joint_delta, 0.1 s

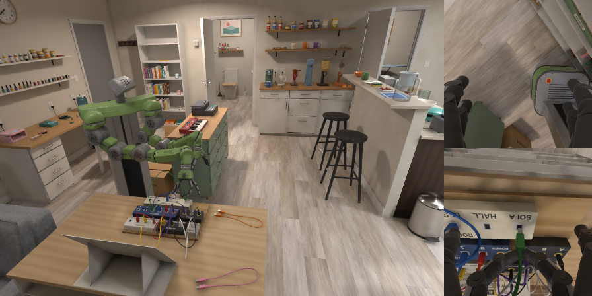R joints -40 49 31 21 16 -119 30, 619 123 879, 30 -28 -91, 68 74 -1, 126, tips 18 -84 142, 18 82 143, -18 12 146, -18 -6 143. L joints 34 -41 96 62 72 -161 128, 363 386 860, 0 0 -100, 0 -100 0, 126, tips 18 74 147, 18 -74 147, -18 -74 147, -18 74 147. Torso joints 611. Base. Camera 1777 -420 1775, -73 53 -43, 60 80 -4

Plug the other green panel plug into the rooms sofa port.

R500500500500501500500499i500500500m500484492r500514492 B500500500
